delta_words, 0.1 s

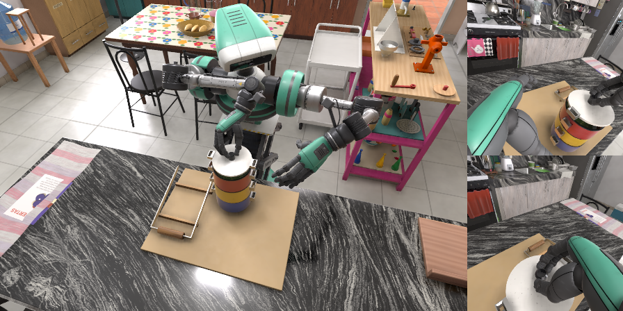R -27 662 652, 9 87 -49, -97 -3 -25, 16, tips 16 30 124, 24 60 126, 6 61 125, -10 43 56, -22 41 51. L 136 641 598, -63 67 39, 53 0 85, 96, tips 15 37 106, 21 -130 107, 4 -130 109, -13 -131 105, -31 -125 83. Base. Camera 922, -2 72 69, 100 3 0

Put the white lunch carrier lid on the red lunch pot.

R down 1 tipnear 1 close 14t502511497i499493498m500496498r500500500l501499500 L right 0t500500500i500500501m500500500r500500500l500500501 B500500500
